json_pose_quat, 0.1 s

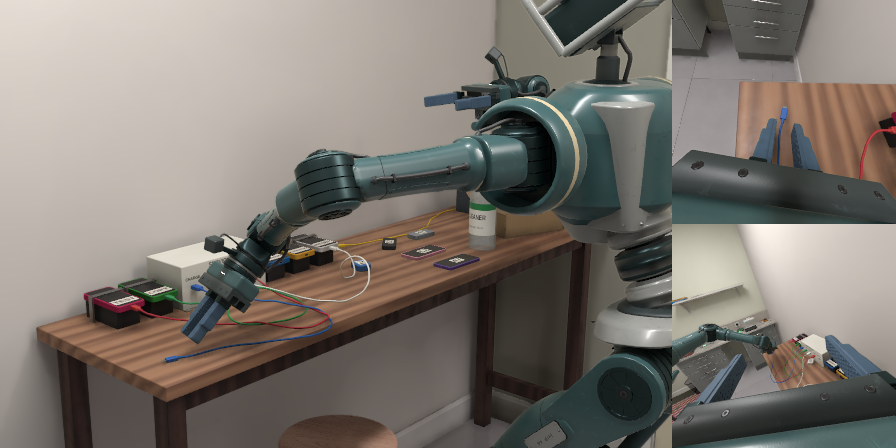R 410 -72 372, 38 92 -7, 92 -38 -5, 110. L 468 539 42, 18 68 -71, 97 -26 0, 22. Base. Camera -687 1432 599, 66 -71 -25, -73 -68 0
{"right": {"position": [0.410, -0.072, 0.372], "rotation": [0.394, -0.618, -0.391, -0.556], "gripper": 0.110}, "left": {"position": [0.468, 0.539, 0.042], "rotation": [0.232, -0.734, -0.562, -0.301], "gripper": 0.022}, "base": [0.000, 0.000, 0.000]}

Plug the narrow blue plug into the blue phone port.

{"right": {"position": [0.410, -0.073, 0.372]}, "left": {"position": [0.468, 0.540, 0.042], "rotation": [0.233, -0.733, -0.564, -0.301]}}
